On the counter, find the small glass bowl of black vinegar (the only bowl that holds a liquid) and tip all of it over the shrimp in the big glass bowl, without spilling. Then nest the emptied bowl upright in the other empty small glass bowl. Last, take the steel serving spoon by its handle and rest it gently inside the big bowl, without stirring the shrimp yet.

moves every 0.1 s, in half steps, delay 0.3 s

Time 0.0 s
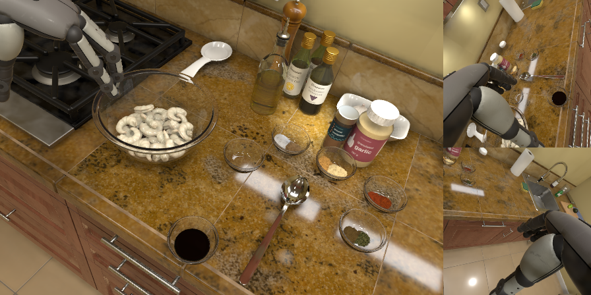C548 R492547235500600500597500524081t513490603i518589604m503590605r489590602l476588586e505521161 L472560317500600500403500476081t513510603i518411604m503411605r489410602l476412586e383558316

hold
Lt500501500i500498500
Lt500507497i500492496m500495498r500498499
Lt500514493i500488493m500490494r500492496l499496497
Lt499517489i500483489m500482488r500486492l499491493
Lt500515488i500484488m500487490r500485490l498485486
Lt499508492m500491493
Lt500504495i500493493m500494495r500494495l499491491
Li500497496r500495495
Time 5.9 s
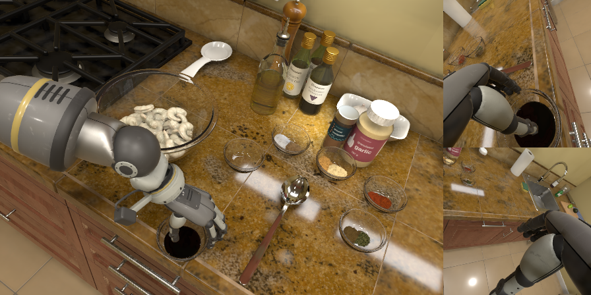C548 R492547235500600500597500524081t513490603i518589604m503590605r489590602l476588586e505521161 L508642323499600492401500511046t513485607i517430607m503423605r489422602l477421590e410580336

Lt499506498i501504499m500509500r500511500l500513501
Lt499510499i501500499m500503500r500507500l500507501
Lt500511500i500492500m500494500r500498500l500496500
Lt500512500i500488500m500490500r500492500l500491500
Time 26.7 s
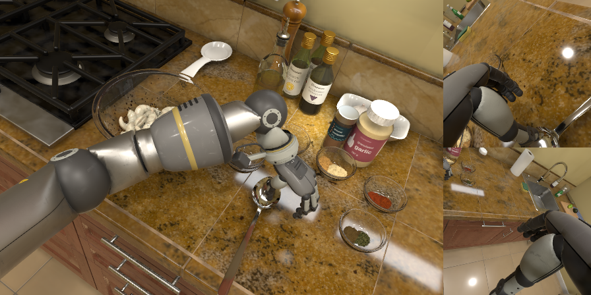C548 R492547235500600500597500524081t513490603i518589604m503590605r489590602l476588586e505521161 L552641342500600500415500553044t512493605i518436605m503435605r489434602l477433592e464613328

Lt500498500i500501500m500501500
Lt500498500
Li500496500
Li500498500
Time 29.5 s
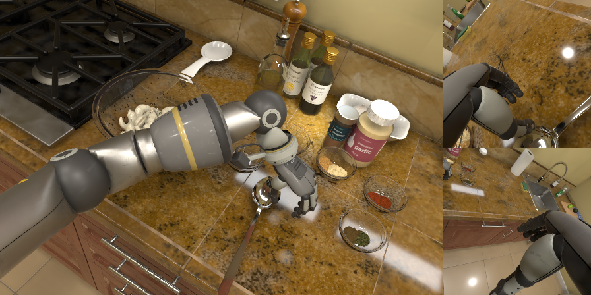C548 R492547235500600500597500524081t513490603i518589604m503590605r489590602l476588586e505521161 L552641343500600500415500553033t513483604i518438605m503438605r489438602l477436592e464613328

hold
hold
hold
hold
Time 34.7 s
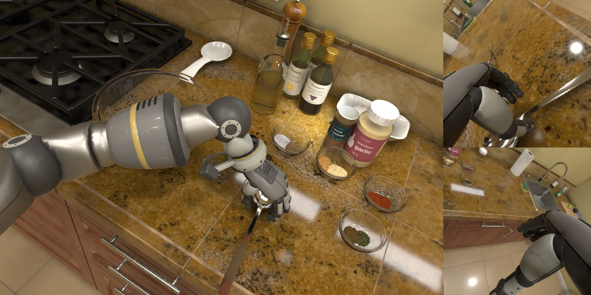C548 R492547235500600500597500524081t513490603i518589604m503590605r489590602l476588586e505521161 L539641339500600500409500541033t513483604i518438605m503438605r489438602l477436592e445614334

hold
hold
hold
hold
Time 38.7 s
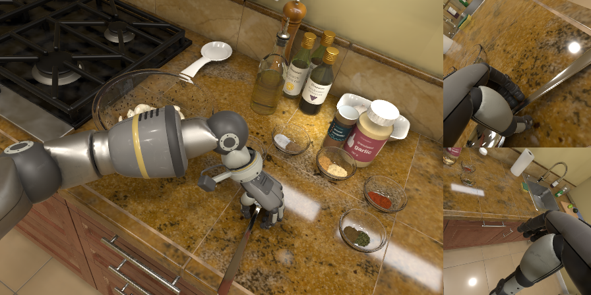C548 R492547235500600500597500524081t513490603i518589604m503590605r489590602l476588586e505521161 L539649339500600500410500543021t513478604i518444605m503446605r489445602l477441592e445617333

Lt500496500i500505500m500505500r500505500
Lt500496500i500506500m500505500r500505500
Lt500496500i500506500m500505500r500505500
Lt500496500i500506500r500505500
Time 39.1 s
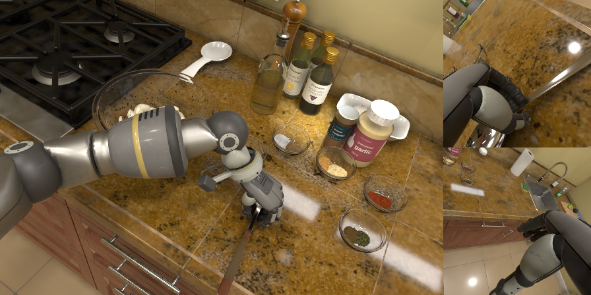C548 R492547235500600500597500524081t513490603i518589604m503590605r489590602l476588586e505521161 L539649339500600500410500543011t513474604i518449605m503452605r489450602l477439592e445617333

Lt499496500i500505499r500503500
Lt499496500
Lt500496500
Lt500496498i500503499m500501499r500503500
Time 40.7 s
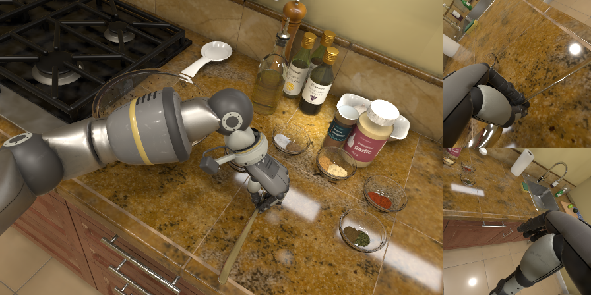C548 R492547235500600500597500524081t513490603i518589604m503590605r489590602l476588586e505521161 L539636339500600500410500543000t513464603i519458605m503461604r490463602l477440592e446613334

L484436513
L489452511t503487494i496511495l500501500
L494470507r501502499
L497486503
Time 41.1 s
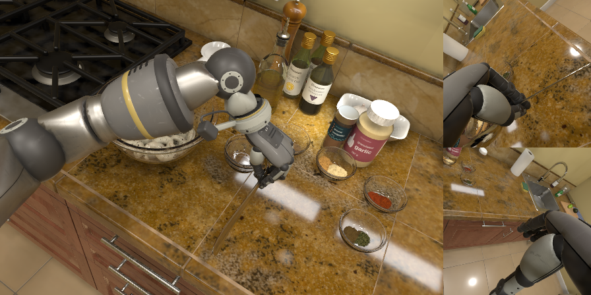C548 R492547235500600500597500524081t513490603i518589604m503590605r489590602l476588586e506522161 L536619342500600500410500543000t512462603i520460605m504461605r489463602l477441592e447606336

L500496500l500501500
Lt505486494r500501499
hold
Ll500501500
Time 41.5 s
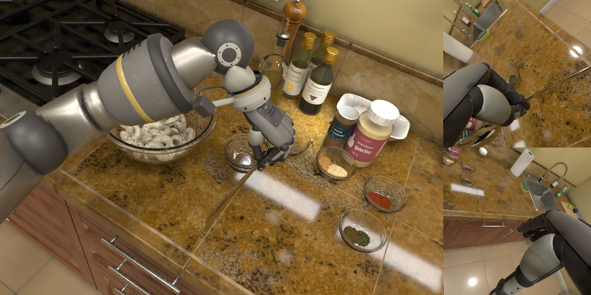C548 R492547235500600500597500524081t513490603i518589604m503590605r489590602l476588586e505521161 L534612343500600500410500543000t511462603i519461605m504460605r490463602l477442592e448604336

hold
L495500504498498501500
L486498512494496502500l501501500
L471494523490492502500t506486494
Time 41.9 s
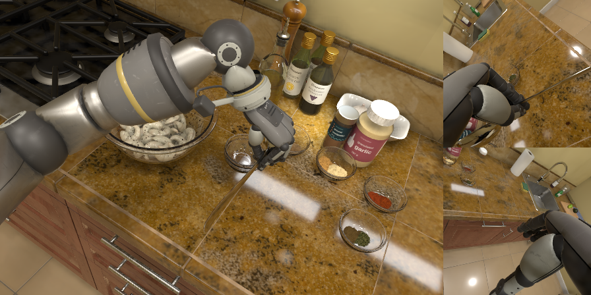C548 R492547235500600500597500524081t513490603i518589604m503590605r489590602l476588586e505521161 L534612343500600500410500543000t511462603i518461605m504460605r490463601l477443592e448604336

L455494536484490504500
L441494546483488505500l500501500
L435494551483488507500r500500501
L431496553485488506500
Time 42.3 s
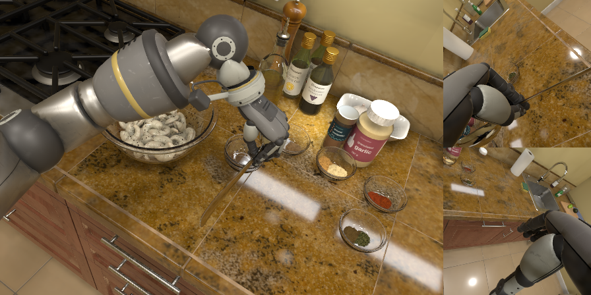C548 R492547235500600500597500524081t513490603i518589604m503590605r489590602l476588586e505521161 L531612346499600496408501540000t512462603i518461605m504460605r490463601l477444592e446603337

L429498553486490504500l500501500
L430500555486492504500r501501499
L430500555489492505500t507486494
L429500553489492505500l500501500
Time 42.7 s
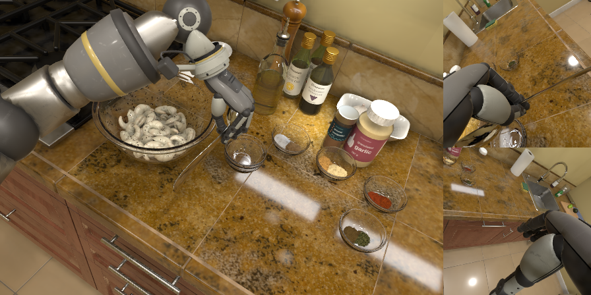C548 R492547235500600500597500524081t513490603i518589604m503590605r489590602l476588586e505521161 L517610356496598483405501531000t512462603i518461605m504460605r489462602l477445592e436600338

L429500553489492505500
L431504553489492505500m500505498
L435510551489492505500l500501500
L442522544491494504500
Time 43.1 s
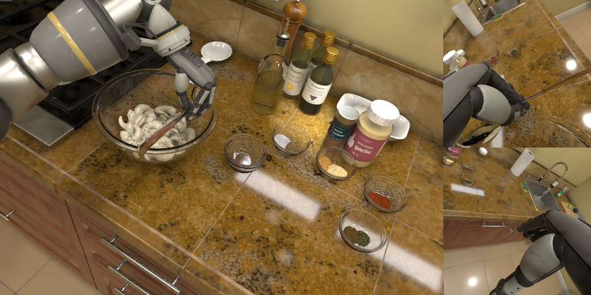C548 R492547235500600500597500524081t513490603i518589604m503590605r489590602l476588586e505521161 L501610368495596473403501525000t512462603i518461605m504460605r490463602l477446592e428595339

L458540530493496503500t508485493
L475554519l500501500
L489562509
L496560502501498502500
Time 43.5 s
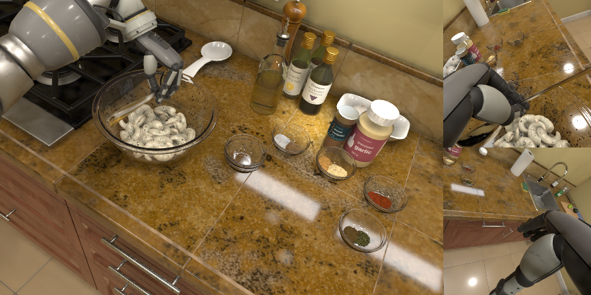C548 R492547235500600500597500524081t513490603i518589604m503590605r489590602l476588586e505521161 L487613379494593465402501519000t512462603i518461605m503461605r490463602l477447592e426593339

L500552500l500501500
L502540499500500500500t508484493e497504499
L502530499e497500499
L500522500t509484493l500501500
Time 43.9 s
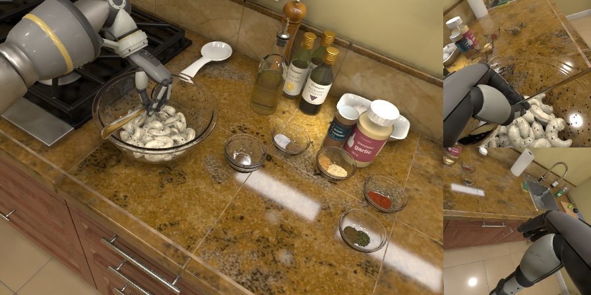C548 R492547235500600500597500524081t513490603i518589604m503590605r489590602l476588586e505521161 L483626381493593463402500517000t512462603i518461605m503461605r490463602l477448592e423595339

L500520500i498512495m501505498
L500516500
Ll500501500
Lt504486494i500510496
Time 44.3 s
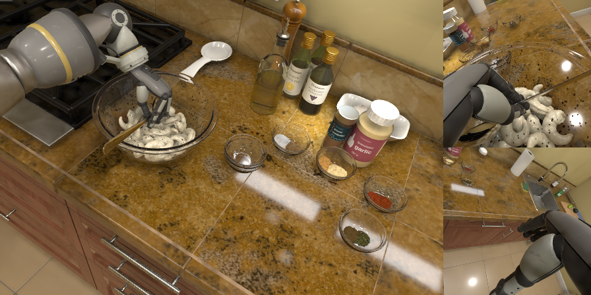C548 R492547235500600500597500524081t513490603i518589604m503590605r489590602l476588586e505521161 L484633381493593463402500517000t512461603i519460605m503461605r490463602l477449592e423595339

Lm502506497
Ll501501500
Li502508496
L500500500l500501500
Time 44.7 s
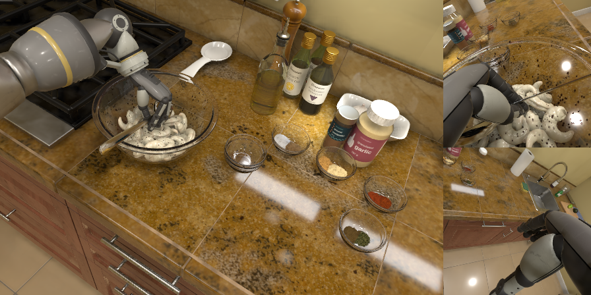C548 R492547235500600500597500524081t513490603i518589604m503590605r489590602l476588586e505521161 L484635381493593463402500517000t510461603i516461604m502461606r490463602l476450592e423596338

hold
hold
Lt505488496i501506498m501506497
Lt502496499i500502500m500502499
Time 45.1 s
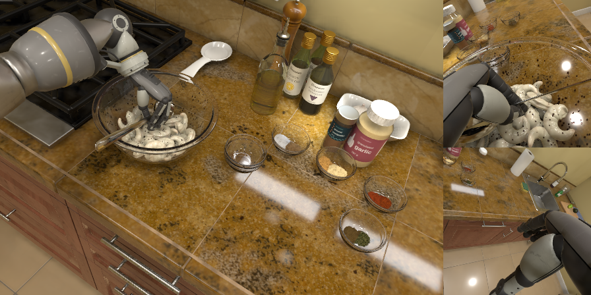C548 R492547235500600500597500524081t513490603i518589604m503590605r489590602l476588586e505521161 L484635381493593463402500517000t509462603i515462604m503459607r490463602l477450592e423596338

Lt500501500i500499500m500499500l500499500
Lr500499500
Lt500501500i500499500m500500499r500498500l500498500
Lt501501500m500500499l500498500
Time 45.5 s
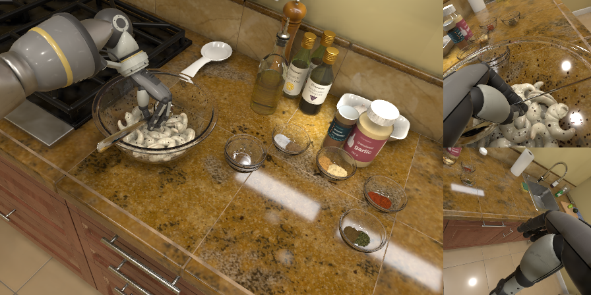C548 R492547235500600500597500524081t513490603i518589604m503590605r489590602l476588586e505521161 L484635381493593463402500517000t509462603i515462604m503459607r490463602l476450592e423596338

Lt502503500i499492502m500498499r500495500l500496500
Lt503509500i499490501m500491500r500492500l501494500
Lt505515500i500485501m500492498r500489500l500492500
Lt504515501i501485500m501489499r500488500l502493500
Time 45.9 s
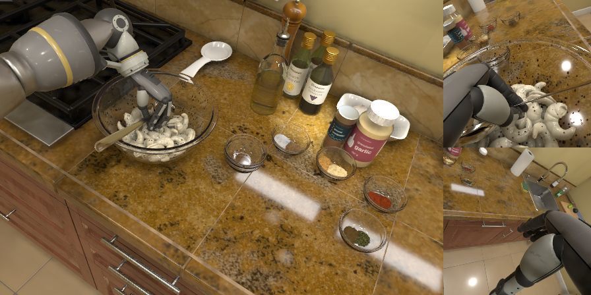C548 R492547235500600500597500524081t513490603i518589604m503590605r489590602l476588586e505521161 L484635381493593463402500517000t507464603i516462604m503456607r490462601l476449592e423596338

Lt503513501i502486500m501490499r499487501l500489500
Lt501511501i502488500m501489500r499486501l500488500
Lt501507500r499489501
Lt500503500i501495500m500495500r500493500
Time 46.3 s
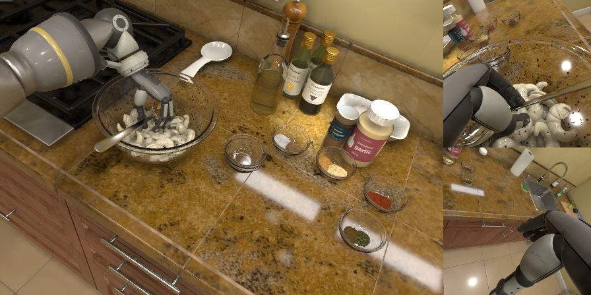C548 R492547235500600500597500524081t513490603i518589604m503590605r489590602l476588586e505521161 L484635381493593463402500517015t511477603i515449605m503448606r490451601l477441592e423596338

Lt500499500l501500500
Ll500501500
Ll500502500
Ll500502500
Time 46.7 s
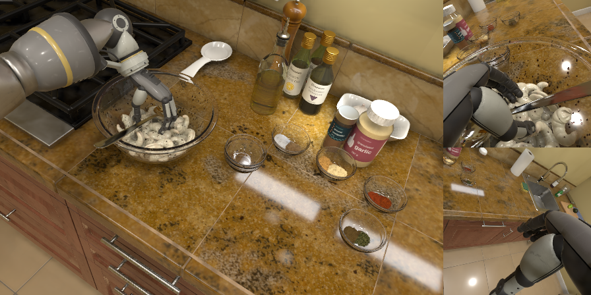C548 R492547235500600500597500524081t513490603i518589604m503590605r489590602l476588586e505521161 L484635381493593463402500517036t512486604i517437605m504437606r489437602l476429592e423596338

L500498500l500503500
Ll500503500
hold
L500498500
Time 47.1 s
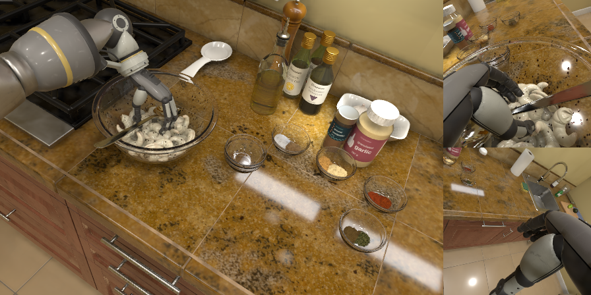C548 R492547235500600500597500524081t513490603i518589604m503590605r489590602l476588586e505521161 L484635381493593463402500517036t512485604i518436605m504436606r490436602l477431592e423596338

hold
L500498500
L500494500
L500482500
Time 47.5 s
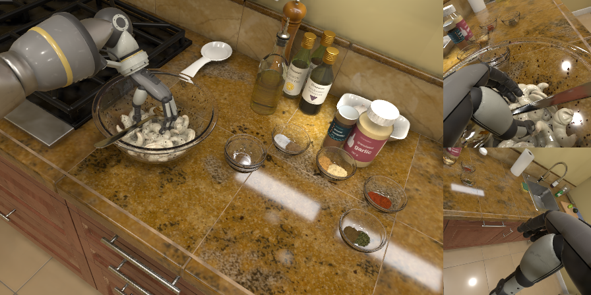C548 R492547235500600500597500524081t513490603i518589604m503590605r489590602l476588586e505521161 L484635381493593463402500517036t512485604i518436605m504436606r490436602l477434592e423596338

L500470500
L500454500
L500440500
L498424496
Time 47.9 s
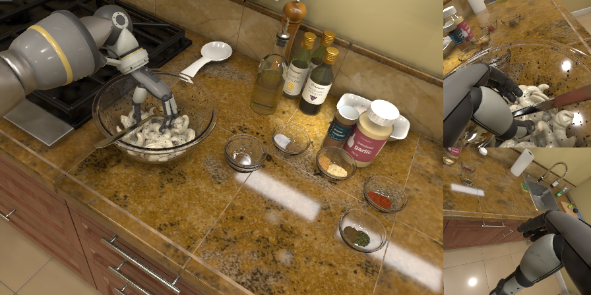C548 R492547235500600500597500524081t513490603i518589604m503590605r489590602l476588586e505521161 L484633381493593463402500517036t512485604i518436605m504436606r490436602l477434592e423595339

L495414489
L484414472
L476422454e425396486
L473434442e420386475
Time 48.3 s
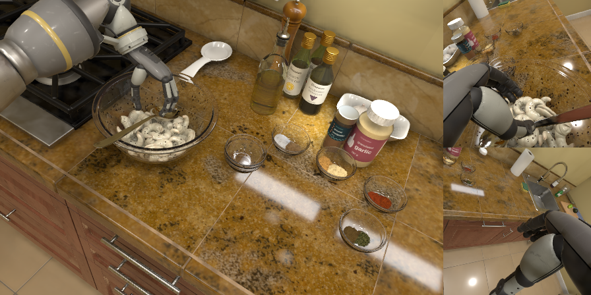C548 R492547235500600500597500524081t513490603i518589604m503590605r489590602l476588586e505521161 L484620381493593463402500517036t512485604i518436605m504436606r490436602l477434592e424593339

L472450444e433414469
L481472460
L489484474
L493490488
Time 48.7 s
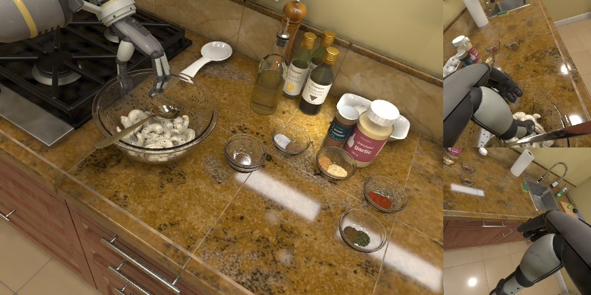C548 R492547235500600500597500524081t513490603i518589604m503590605r489590602l476588586e505521161 L479602372493593464402499518036t512485604i518436605m504436606r490436602l477434592e411575336

hold
L500500500
hold
hold
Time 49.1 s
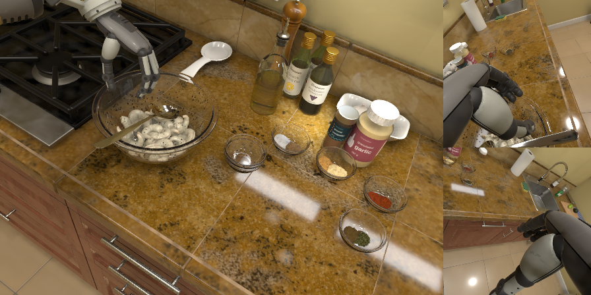C548 R492547235500600500597500524081t513490603i518589604m503590605r489590602l476588586e505521161 L476598365493593463402500517036t512485604i518436605m504436606r490436602l477434592e404568332

hold
hold
hold
hold
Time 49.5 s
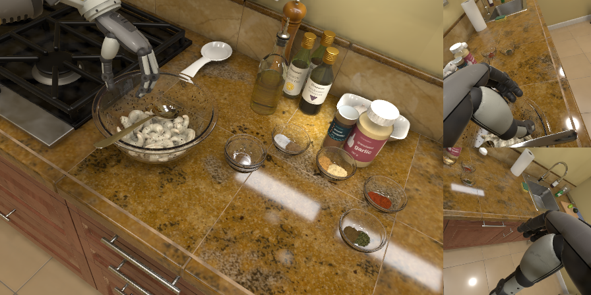C548 R492547235500600500597500524081t513490603i518589604m503590605r489590602l476588586e505521161 L476598365493593463402500517036t512485604i518436605m504436606r490436602l477434592e404568332

hold
hold
hold
hold
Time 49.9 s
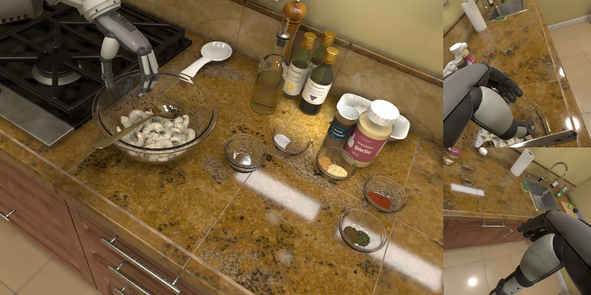C548 R492547235500600500597500524081t513490603i518589604m503590605r489590602l476588586e505521161 L476598365493593463402500517036t512485604i518436605m504436606r490436602l477434592e404568332

hold
hold
hold
hold
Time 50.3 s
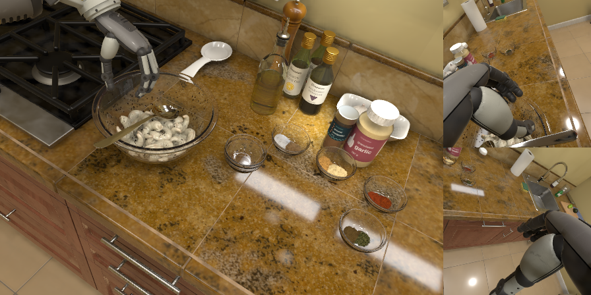C548 R492547235500600500597500524081t513490603i518589604m503590605r489590602l476588586e505521161 L476598365493593463402500517036t512485604i518436605m504436606r490436602l477434592e404568332

hold
hold
hold
hold
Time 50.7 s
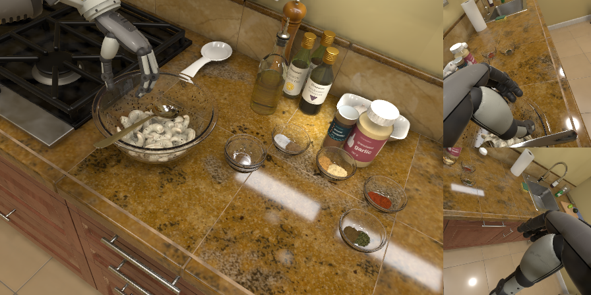C548 R492547235500600500597500524081t513490603i518589604m503590605r489590602l476588586e505521161 L476598365493593463402500517036t512485604i518436605m504436606r490436602l477434592e404568332

hold
hold
hold
hold
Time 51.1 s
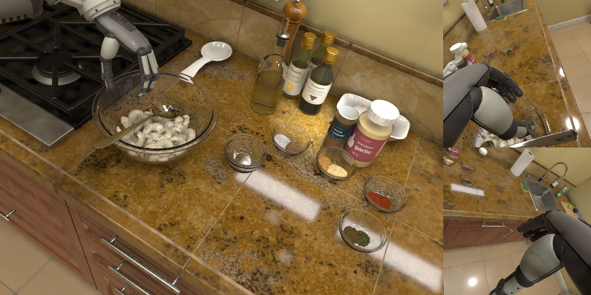C548 R492547235500600500597500524081t513490603i518589604m503590605r489590602l476588586e505521161 L476598365493593463402500517036t512485604i518436605m504436606r490436602l477434592e404568332

hold
hold
hold
hold
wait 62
done
